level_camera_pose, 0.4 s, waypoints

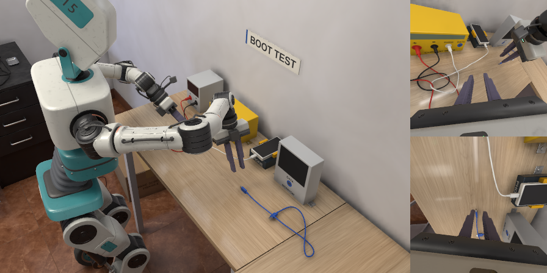R 114 1029 1079, 21 94 -25, 91 -10 40, 24. L -53 987 1232, 67 69 -28, 20 -53 -82, 30. Base. Camera 1109, 0 63 77, 100 0 0
R528757520521594475591490540024 L487747558567569472520447418030 B500500500

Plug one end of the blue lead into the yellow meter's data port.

R528762515524591466582499557024
